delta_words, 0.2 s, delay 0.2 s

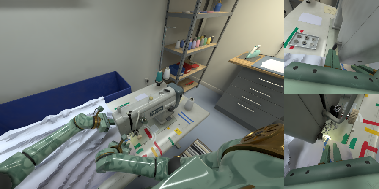R -93 624 240, 25 77 59, 93 -1 -38, 11. L -158 554 353, 72 58 39, 51 -6 -86, 0. Base. Head -28 42. Camera 673, 0 67 74, 100 0 0

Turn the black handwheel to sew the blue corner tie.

R right 70 up 14 near 18 tipnear 18 ccw 13 tipleft 4 close 4 L right 0 tipaway 0 open 5 B500500500
